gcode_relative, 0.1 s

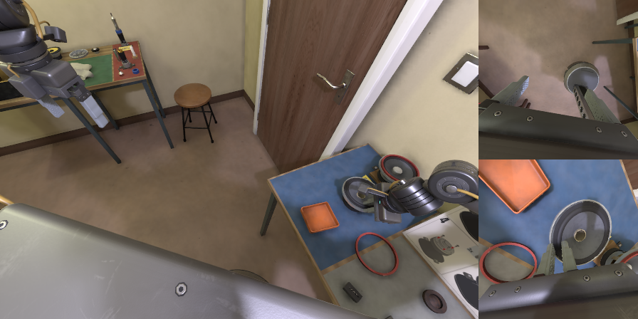R 496 -330 867, 27 3 -96, 96 9 27, 14. L 348 459 1209, 0 0 -100, 0 -100 0, 110. Camera 120 20 1509, 57 16 -81, 27 -96 0

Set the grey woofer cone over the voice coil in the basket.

T1 G91 G1 X0.0 Y0.0 Z0.0 A0.0 B0.0 C0.0 S0.2
